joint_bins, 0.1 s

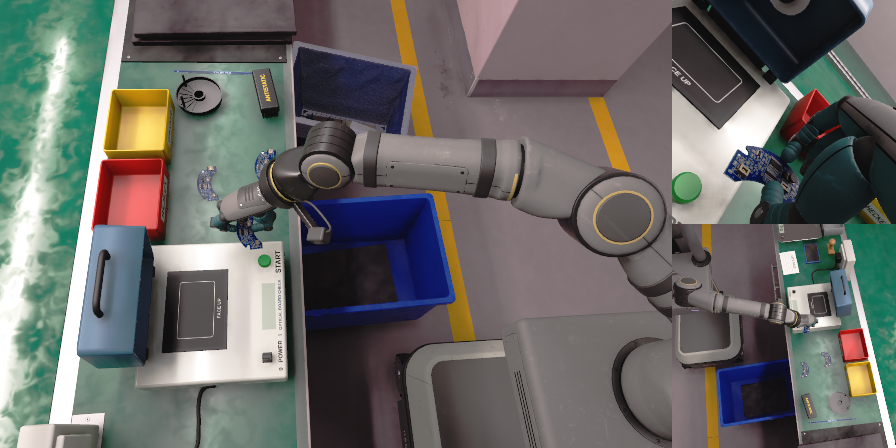R joints -38 71 56 49 -39 41 -20, 328 588 92, 0 5 -100, 0 100 5, 11, tips 14 22 90, 14 55 92, 5 37 56. Torso joints 472. Camera 48 527 745, 40 -11 -91, -7 -99 9

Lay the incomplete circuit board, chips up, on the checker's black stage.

118 129 125 124 127 124 135 27 128 128 128 128 128 128 128 128 128 128
